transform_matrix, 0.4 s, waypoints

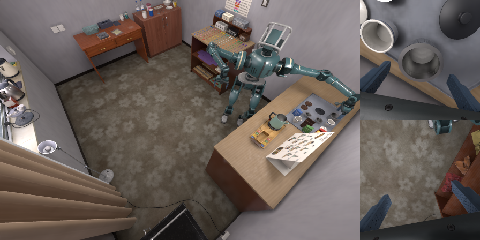R 325 -342 204, 0 0 -100, 0 100 0, 110. L 277 797 103, 4 16 -99, -98 18 -1, 103. Base. Camera 1501 -378 1298, -51 -18 -84, -30 95 -3
right matrix: -1.000 -0.001 0.000 0.325 -0.001 1.000 0.001 -0.342 0.000 0.001 -1.000 0.204; gripper: 0.110
left matrix: -0.174 -0.984 0.042 0.277 -0.971 0.178 0.160 0.797 -0.165 -0.013 -0.986 0.103; gripper: 0.103
base: 0.000 0.000 0.000

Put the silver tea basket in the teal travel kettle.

left matrix: -0.173 -0.984 0.041 0.277 -0.969 0.178 0.169 0.800 -0.174 -0.011 -0.985 0.074
